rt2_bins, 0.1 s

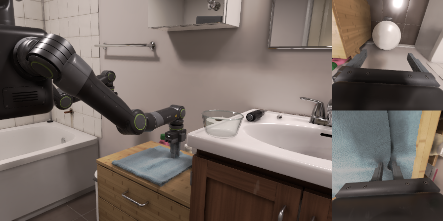R 650 -260 23, 0 0 -100, 100 0 0, 25. L 641 235 156, 0 0 -100, 0 100 0, 110. Camera -243 -932 479, 75 62 -21, 64 -77 3

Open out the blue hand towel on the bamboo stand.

0 128 127 128 128 128 128 225 128 128 128 128 128 128 0
